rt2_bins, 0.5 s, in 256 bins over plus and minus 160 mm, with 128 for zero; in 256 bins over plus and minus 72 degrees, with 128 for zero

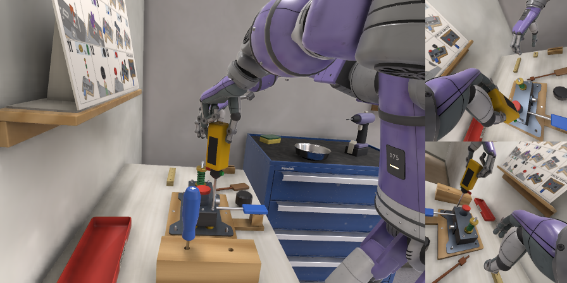R 429 -342 194, 15 14 -98, 71 67 21, 60, tips 15 9 124, 24 84 126, 6 84 125, -10 40 66. L 443 -75 262, -2 1 -100, -66 75 2, 35, tips 16 -21 124, 24 -71 126, 6 -71 125, -10 -43 56. Base. Camera 552 501 403, -16 -95 -26, -99 14 9

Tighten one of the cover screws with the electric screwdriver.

0 128 128 128 128 128 128 96 128 128 128 128 128 128 128 128 128 128 128 128 128 128 126 128 128 128 200 128 128 128 128 128 128 128 128 128 128 128 128 128 128 128
